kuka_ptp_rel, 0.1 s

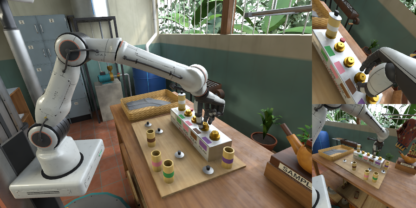R joints -2 25 89 23 50 -79, 718 131 134, 1 -1 -100, 70 72 0, 39, tips 22 36 177, 33 97 178, 9 97 178, -14 57 93, -30 56 85. Torso joints 434. Base. Camera 518 -566 568, -3 91 -42, 100 0 -7

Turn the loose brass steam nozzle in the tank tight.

PTP_REL {A1 0.69, A2 3.18, A3 -4.92, A4 -2.19, A5 8.46, A6 -9.46}
GRIP(39.3)
